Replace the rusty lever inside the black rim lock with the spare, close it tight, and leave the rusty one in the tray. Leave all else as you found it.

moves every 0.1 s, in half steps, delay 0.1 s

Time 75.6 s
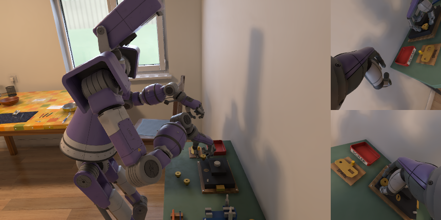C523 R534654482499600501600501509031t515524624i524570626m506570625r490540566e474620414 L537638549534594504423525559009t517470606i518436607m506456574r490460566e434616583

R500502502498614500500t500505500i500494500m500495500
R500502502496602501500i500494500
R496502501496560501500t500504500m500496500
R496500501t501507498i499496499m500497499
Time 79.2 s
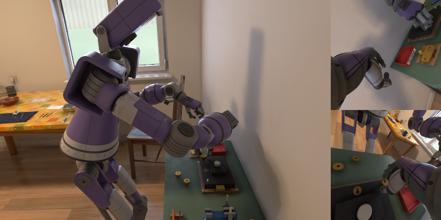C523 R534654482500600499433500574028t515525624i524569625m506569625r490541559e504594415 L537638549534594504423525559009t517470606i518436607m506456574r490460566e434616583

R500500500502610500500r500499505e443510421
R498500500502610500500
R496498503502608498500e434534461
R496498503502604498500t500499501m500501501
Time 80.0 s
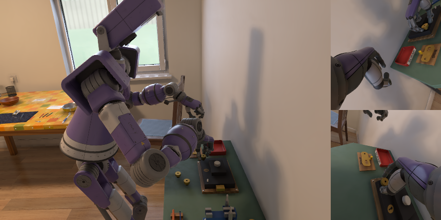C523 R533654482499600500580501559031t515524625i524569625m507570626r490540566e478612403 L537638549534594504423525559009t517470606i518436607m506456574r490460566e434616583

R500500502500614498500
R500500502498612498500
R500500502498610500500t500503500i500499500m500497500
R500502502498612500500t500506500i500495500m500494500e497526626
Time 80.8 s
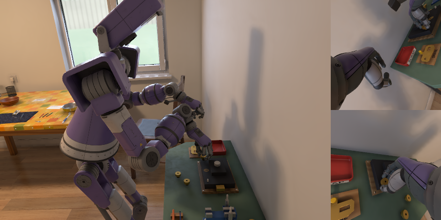C523 R534654483500600501571501430022t514529625i524565625m507565626r490540566e472626441 L537638549534594504423525559009t517470606i518436607m506456574r490460566e434616583

R498500500t503521493i498492497m499490495r500500497
Rt502521493i499491497m499490496
Rt502523492i499489497m500489496r500500497
Ri498488496m500488495r500500497
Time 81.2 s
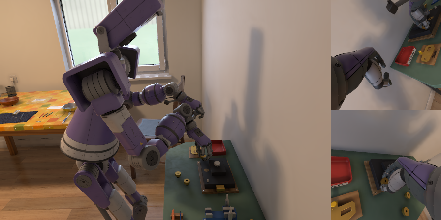C523 R534654483500600501569500428018t515531624i524564625m506564625r490540563e472626443 L537638549534594504423525559009t517470606i518436607m506456574r490460566e434616583

R500498498i498489497
Rt502520493i498490497m500489496r500500497
Rt501519493i499491497m500490496
Rt501517494m500491497r500501497
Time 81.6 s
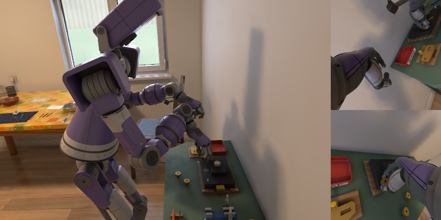C523 R534654483500600501569500428018t515531624i524564625m506564625r490541560e472626442 L537638549534594504423525559009t517470606i518436607m506456574r490460566e434616583

Rt501516495i499492498
R500498500500484500500t501515495i498493498m499492497
R500498500500442500500i498494498r500501499e501498435
R500498498500406500500t500514496m500493497
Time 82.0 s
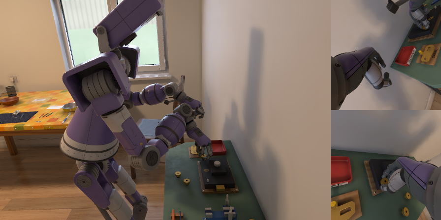C523 R534654482500600500572500430018t515531624i524564625m506564625r490541557e472626441 L537638549534594504423525559009t517470606i518436607m506456574r490460566e434616583

R500498498500392500500r500501499
R500498498500390500500t499515495i499492498m500493497e509466378
R500498500502390500500
R500498500502390500500
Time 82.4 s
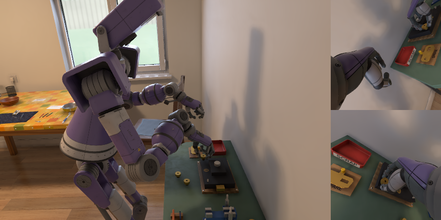C523 R533654482500600499600500496018t516531624i523564625m506564625r490543556e473622418 L537638549534594504423525559009t517470606i518436607m506456574r490460566e434616583

R500498498502386500500
R500498498502388502500
R500500500502394502500
R500498500502396502500t500515495m500491496
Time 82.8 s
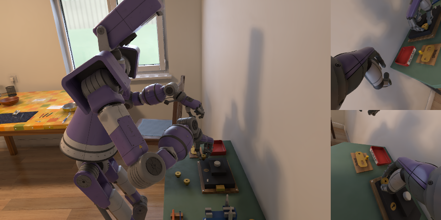C523 R533654482500600499572501569018t515531624i524564625m506564625r490543556e479609400 L537638549534594504423525559009t517470606i518436607m506456574r490460566e434616583

R502498500502396502500t500516495m500491497
R502498500500396502500t501516495
R502498500500394500500
R502498500502390500500
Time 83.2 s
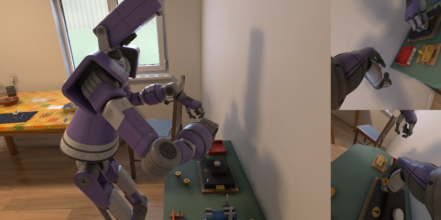C523 R534654482500600499505501600018t514531624i524564625m506564625r490543556e492598399 L537638549534594504423525559009t517470606i518436607m506456574r490460566e434616583

R500498502502388500500
R500498502500388500500
R500496502500390500500
R500496502500388500500t501515496i499493498m500492497
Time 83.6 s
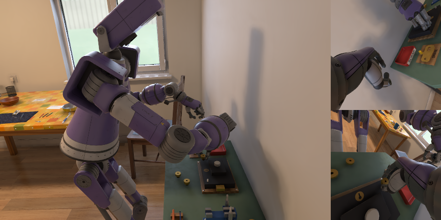C523 R534654482500600500432500573018t514531624i524564625m506564625r490543556e503594415 L537638548534594504423525559009t517470606i518436607m506456574r490460566e434616583

R500496502498388498500
R500496502498398498500t501514496i499494498e530470583
R500498502498438500500m500493497
R500500500498476500500t500512496i499495498
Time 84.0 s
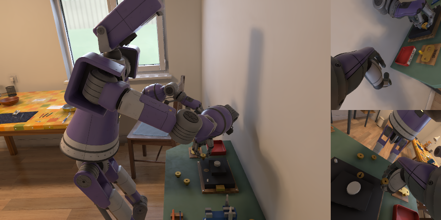C523 R534653482500600501400500504018t514531624i524563625m506564625r490543556e511589433 L537638549534594504423525559009t517470606i518436607m506456574r490460566e434616583

Rm500494498
hold
Rt501515496i499494499m499493497
Rt502518494i499493498m499491496
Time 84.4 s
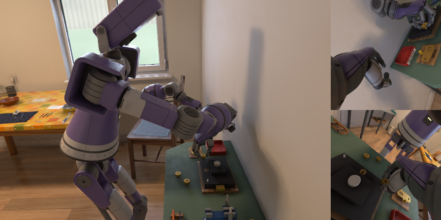C523 R534653482499600500400499493019t513530624i524563625m507564626r490543556e512588436 L537638548534594504423525559009t517470606i518436607m506456574r490460566e434616583

R500500502t502519494i499492498m499490496
Rt502518494
Rt502517495
Rt502516495m500491497
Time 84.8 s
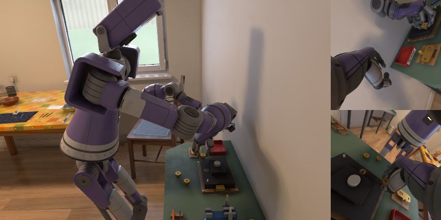C523 R534653482500600500400500494018t514531624i524563625m506564625r490543556e512588436 L537638548534594504423525559009t517470606i518436607m506456574r490460566e434616583

hold
Rt501515496i499493498m500492497
R498490500500504500500
R496474499500512500500t501514496i499494498
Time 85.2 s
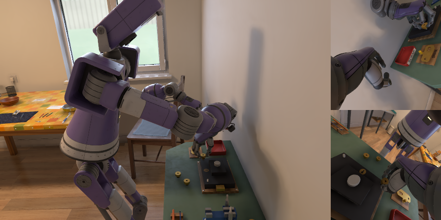C523 R534653482500600500400500494018t514531624i524563625m506564626r490543556e512588436 L537638549534594504423525559009t517470606i518436607m506456574r490460566e434616583

R491470495500534500500t501513496m500493497e503484451
R483482492500560500500t501512496i499495498m500494497e494492424
R476496489500580500500t501511497i499496499e471516409
R472500488502592500500
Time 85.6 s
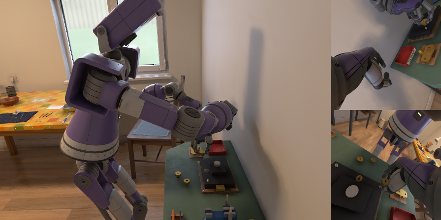C523 R532648482500600500401500517018t514531624i524563625m506564625r490543556e512586427 L537638549534594504423525559009t517470606i518436607m506456574r490460566e434616583

R474500487502594500500t501515495i498493498m500492497
R472502488502596502500t501517495i498492498m500491497
R472502488500598502500
R472502488500596502500
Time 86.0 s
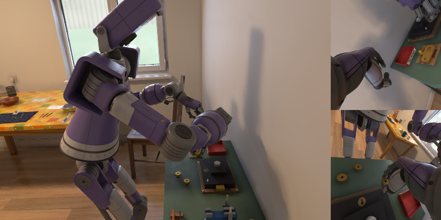C523 R527648479500600500434500575018t514531624i524564625m506564625r490543556e501592406 L537638549534594504423525559009t517470606i518436607m506456574r490460566e434616583

R474504487502594500500
R472504488502596500500t501515496
R470508490500596500500t501514496i499493498m500492497
R470512490500596500500t500513496
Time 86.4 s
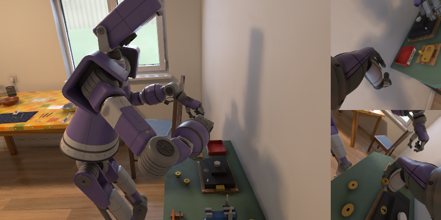C523 R521649477500600500497500600018t514531624i523564625m506564625r490543556e487593390 L537638549534594504423525559009t517470606i518436607m506456574r490460566e434616583

R477524491502582500500t500512496i499494498m500493497
R485540494502564500500t500511497i499495498m500494498
R491552495500540500500t501510498
R496552499500518500500t501512497
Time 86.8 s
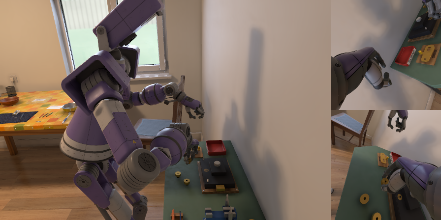C523 R516654475500600500553500585018t514530624i524563625m506564625r490543556e474600386 L536638549534594504423525559009t517470606i518436607m506456574r490460566e434616583

R500542500t501514496i499494498m500493497
R500530500t501513497i499495499
R500516500t500506499i500498500m500497499
R500508500t500499500i500501500m500500501
